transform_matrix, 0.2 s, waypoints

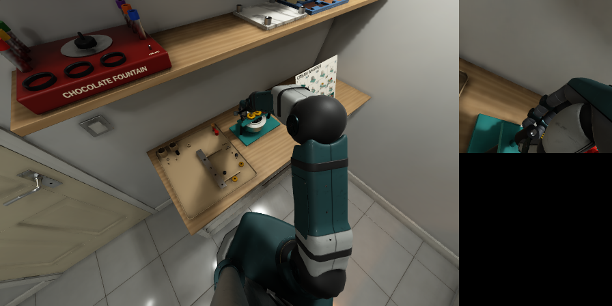R 594 402 169, 3 2 -100, 81 59 4, 9, tips 15 34 124, 24 60 125, 6 58 125. Base. Head 26 58. Camera 3 203 782, 48 23 -85, 43 -90 0
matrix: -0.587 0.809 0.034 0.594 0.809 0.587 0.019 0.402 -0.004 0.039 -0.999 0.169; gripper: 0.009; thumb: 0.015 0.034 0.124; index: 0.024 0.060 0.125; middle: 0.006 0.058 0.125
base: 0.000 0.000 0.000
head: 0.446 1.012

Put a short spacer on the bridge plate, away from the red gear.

matrix: -0.589 0.807 0.034 0.593 0.808 0.589 0.018 0.402 -0.006 0.038 -0.999 0.164; gripper: 0.000; thumb: 0.016 0.055 0.116; index: 0.022 0.048 0.121; middle: 0.006 0.047 0.120
base: 0.000 0.000 -0.001
head: 0.444 1.011
